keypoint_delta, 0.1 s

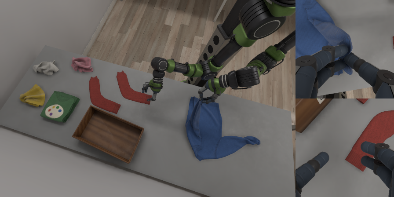R 0 844 327, -43 88 -19, -40 0 92, 46, tips 0 -32 146, 12 31 147, -12 31 146. L 310 709 252, -20 94 -27, -87 -4 49, 0, tips 0 7 145, 12 -4 146, -12 -4 146. Base. Camera 1835, 1 94 34, 100 -1 0

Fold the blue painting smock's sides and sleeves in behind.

R500500500t500499500i500501500m500500500 L473513509497498499497498498t500475485i500519490m500520489 B500500500
